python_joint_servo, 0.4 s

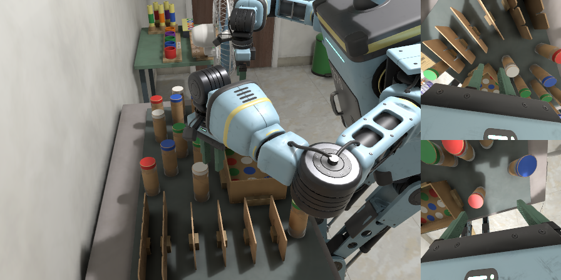R joints 108 59 -83 130 91 -94 71, 376 -243 193, 1 0 -100, 0 -100 0, 110. L joints 103 46 -73 106 -93 102 -77, 481 233 206, -1 0 -100, 71 -71 0, 32. Torso joints 449. Base. Camera 475 909 752, 1 -81 -58, -100 1 -3
right.servo_j([1.889, 1.034, -1.451, 2.272, 1.583, -1.639, 1.237])
right.gripper.move(0.110)
left.servo_j([1.790, 0.810, -1.281, 1.846, -1.620, 1.772, -1.339])
left.gripper.move(0.032)
torso.move(0.449)
base.move(0.000, 0.000, 0.000)

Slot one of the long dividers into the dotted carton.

right.servo_j([1.875, 1.036, -1.459, 2.272, 1.565, -1.630, 1.233])
left.servo_j([1.795, 0.768, -1.272, 1.581, -1.678, 1.762, -1.038])
left.gripper.move(0.026)
